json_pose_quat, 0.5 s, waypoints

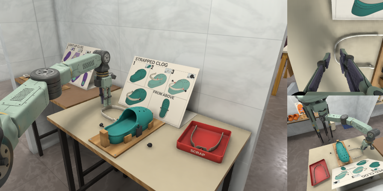R 928 83 54, -1 -1 -100, -40 -92 1, 28. Base. Camera 29 -409 527, 88 26 -40, 29 -96 1
{"arm": {"position": [0.928, 0.083, 0.054], "rotation": [0.006, 0.979, -0.205, -0.002], "gripper": 0.028}, "base": [0.000, 0.000, 0.000]}

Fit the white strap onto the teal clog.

{"arm": {"position": [0.928, 0.083, 0.029], "rotation": [0.006, 0.979, -0.202, -0.001]}}
